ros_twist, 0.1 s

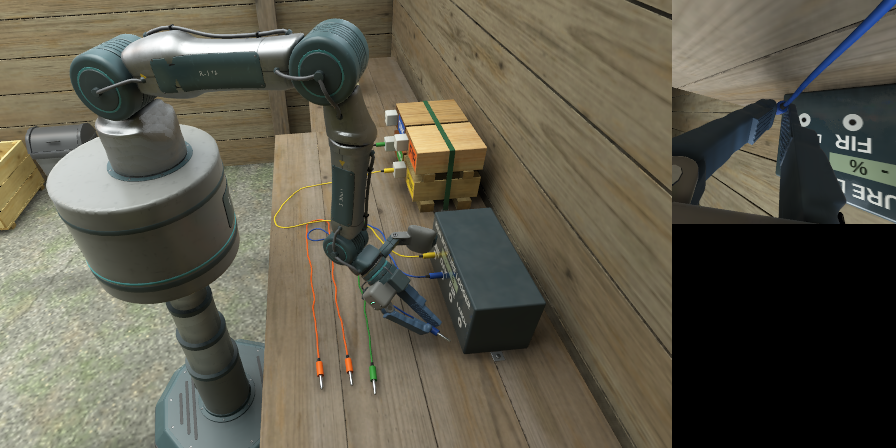R 521 -388 55, 54 -64 -55, 81 57 14, 11. Camera 191 -873 810, 20 74 -65, 95 -30 -4

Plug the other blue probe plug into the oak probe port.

twist: {linear: {x: 0.014, y: 0.079, z: 0.020}, angular: {x: 0.00, y: 0.01, z: 0.13}}
gripper: {position: 0.000}
